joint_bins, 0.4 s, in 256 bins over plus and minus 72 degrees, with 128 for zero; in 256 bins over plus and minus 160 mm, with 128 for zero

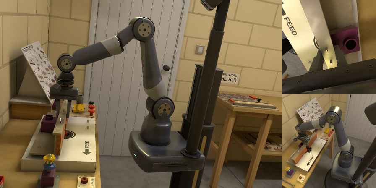R joints 1 28 87 0 65 96, 496 -5 133, 0 0 -100, 99 -12 0, 30. Torso joints 485. Base. Camera 540 1042 542, -33 -91 -26, -94 30 15

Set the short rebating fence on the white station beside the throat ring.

128 130 130 128 124 128 3 128 128 128 128
